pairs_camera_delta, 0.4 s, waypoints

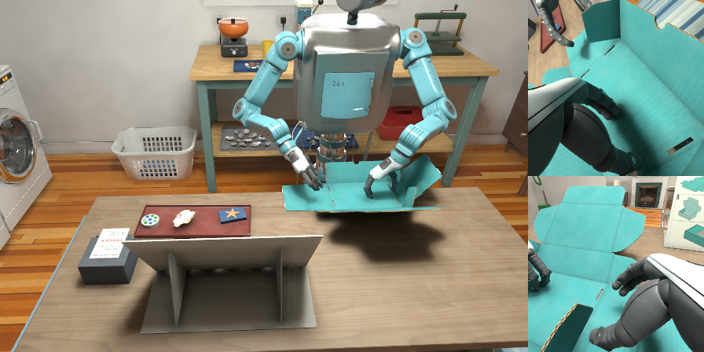R 186 11 1301, 66 61 43, 2 56 -83, 64, tips 16 8 124, 21 87 125, 4 87 125. L 413 52 1305, 22 79 57, 97 -26 -2, 64, tips 15 -7 124, 21 -85 125, 4 -87 125. Base. Camera 1592, 0 -82 -57

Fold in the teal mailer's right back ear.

R: position x=-42 y=+35 z=-59 rotation rx=+21.0 ry=+8.4 rz=-12.6 grip=+1 thumb thumb_x=+0 thumb_y=+0 thumb_z=+0 | L: position x=+2 y=+9 z=+8 rotation rx=+0.6 ry=+0.9 rz=-1.6 grip=+10 thumb thumb_x=+0 thumb_y=+0 thumb_z=+0 index index_x=+0 index_y=-16 index_z=-2 middle middle_x=-1 middle_y=-4 middle_z=+1
